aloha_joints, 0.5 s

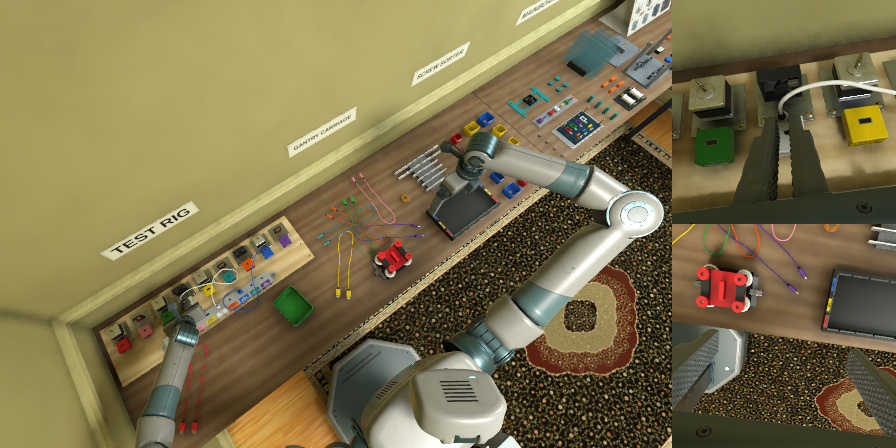R joints -5 124 16 113 124 -85 27, 439 -459 404, 0 0 -100, 0 -100 0, 128. L joints 86 59 -110 92 -133 37 -120, 765 440 73, 67 0 -74, 0 -100 0, 11. Torso joints 693. Base. Camera 245 124 1353, 32 -24 -92, -59 -81 0
[1.499, 1.023, -1.918, 1.612, -2.318, 0.646, -2.089, 0.09, -0.092, 2.158, 0.280, 1.965, 2.171, -1.489, 0.479, 1.00, 0.693, 0.000, 0.000, 0.000]

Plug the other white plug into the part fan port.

[1.493, 1.020, -1.922, 1.611, -2.333, 0.643, -2.076, 0.00, -0.093, 2.157, 0.279, 1.967, 2.170, -1.488, 0.480, 1.00, 0.694, 0.000, 0.000, 0.000]
